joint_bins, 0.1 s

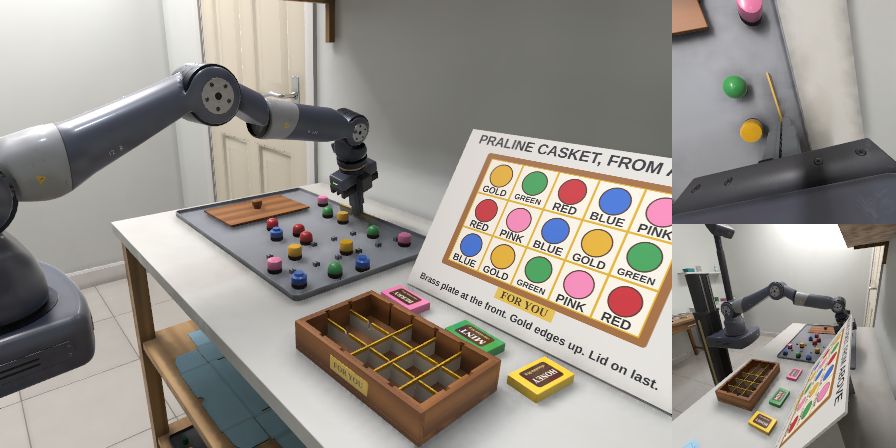R joints 2 78 22 11 63 -93, 806 5 33, 31 15 -94, 95 -7 30, 1. Torso joints 426. Base. Camera 9 -754 393, 65 68 -34, 72 -69 1

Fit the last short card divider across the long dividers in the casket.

130 119 138 128 127 132 1 128 128 128 128
